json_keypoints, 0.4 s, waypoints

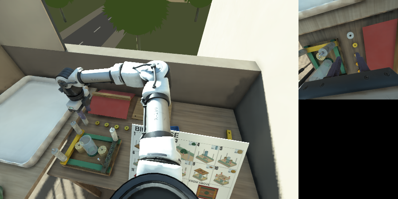R 654 368 154, -1 1 -100, 99 -10 -1, 44. Base. Camera 249 7 718, 68 6 -73, 9 -100 0
{"arm": {"points": [654.4, 367.3, 274.0, 621.8, 371.7, 154.2, 685.6, 365.2, 153.8]}, "base": [0.0, 0.0, 0.000]}

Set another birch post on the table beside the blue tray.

{"arm": {"points": [585.6, 229.7, 311.9, 552.3, 233.7, 192.4, 616.1, 227.2, 191.6]}, "base": [0.1, 0.0, 0.000]}
